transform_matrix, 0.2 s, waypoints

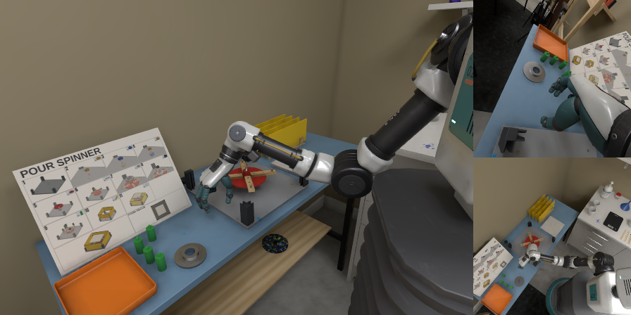R 521 -234 92, -1 -1 -100, 72 70 -2, 55, tips 15 13 124, 24 83 125, 6 83 125, -10 40 65, -22 39 59. Base. Camera 253 397 573, 27 -86 -44, -96 -28 -5
matrix: -0.698 0.716 -0.013 0.521 0.717 0.698 -0.008 -0.234 0.003 -0.015 -1.000 0.092; gripper: 0.055; thumb: 0.015 0.013 0.124; index: 0.024 0.083 0.125; middle: 0.006 0.083 0.125; ring: -0.010 0.040 0.065; little: -0.022 0.039 0.059
base: 0.000 0.000 0.000

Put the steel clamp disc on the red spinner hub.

matrix: -0.770 0.638 -0.006 0.536 0.638 0.770 0.000 -0.181 0.005 -0.004 -1.000 0.085; gripper: 0.051; thumb: 0.015 0.014 0.124; index: 0.024 0.082 0.125; middle: 0.006 0.080 0.125; little: -0.021 0.039 0.060
